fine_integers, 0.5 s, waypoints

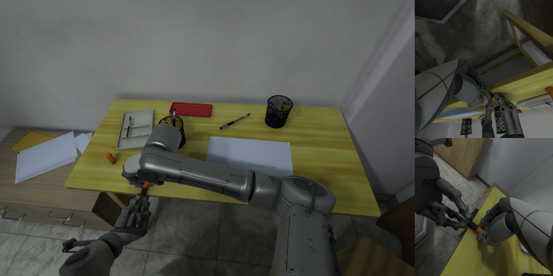R 465 88 16, 1 0 -100, -10 99 0, 9, tips 16 33 134, 24 59 135, 6 58 134, -12 55 131. L 412 85 9, 100 -1 0, 0 25 97, 3, tips 17 -40 134, 25 -58 134, 5 -60 136, -11 -47 60. Base. Camera 199 -199 627, 61 14 -78, 16 -99 -6
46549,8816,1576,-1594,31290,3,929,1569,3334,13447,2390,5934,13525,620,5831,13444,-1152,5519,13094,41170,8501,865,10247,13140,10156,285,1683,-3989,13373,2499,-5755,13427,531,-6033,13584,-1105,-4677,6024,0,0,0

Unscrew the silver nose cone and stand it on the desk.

46502,8784,1183,-1556,31337,41,12,1569,7731,11345,2006,3534,12269,542,4631,12845,-1149,4713,12756,41162,8543,816,10220,13130,10109,0,1532,-6279,12414,2289,-4937,13084,577,-4683,12883,-1103,-4613,6036,0,3,3
